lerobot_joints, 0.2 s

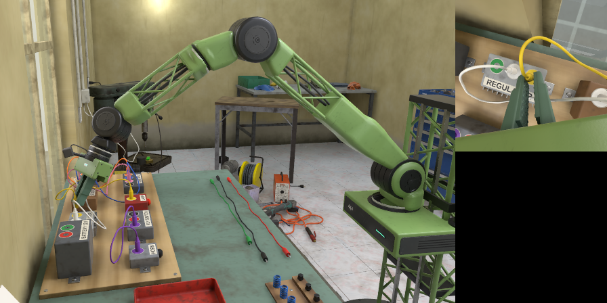R joints -3 47 80 32 31 -57, 1092 113 918, 41 29 -86, 57 -82 0, 10. Torso joints 550. Base. Camera 882 1216 1374, -18 -95 -27, -98 18 2
{"j1.pos": -2.7, "j2.pos": 47.2, "j3.pos": 79.7, "j4.pos": 31.9, "j5.pos": 30.7, "j6.pos": -56.7, "grip.pos": 10, "t1.pos": 550.3, "forward.pos": 0.0, "left.pos": 0.0, "turn_left.pos": 0.0}

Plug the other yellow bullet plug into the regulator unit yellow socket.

{"j1.pos": -2.7, "j2.pos": 47.5, "j3.pos": 80.1, "j4.pos": 32.6, "j5.pos": 30.0, "j6.pos": -57.5, "grip.pos": 0, "t1.pos": 550.3, "forward.pos": 0.0, "left.pos": 0.1, "turn_left.pos": 0.0}
